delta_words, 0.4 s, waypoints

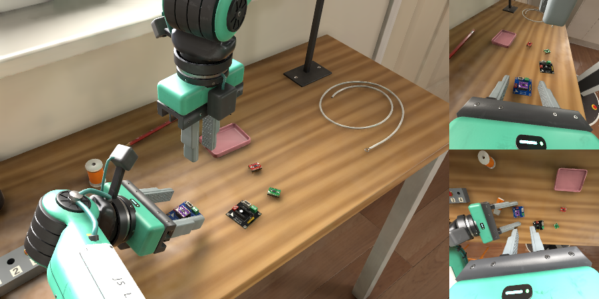R -19 417 446, -2 100 -3, 67 4 74, 25. L -49 537 430, 60 53 59, 70 1 -72, 64. Camera 565, 3 69 73, 100 -4 0

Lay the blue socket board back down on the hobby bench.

R right 0 L left 16 up 51 near 15 tipaway 0
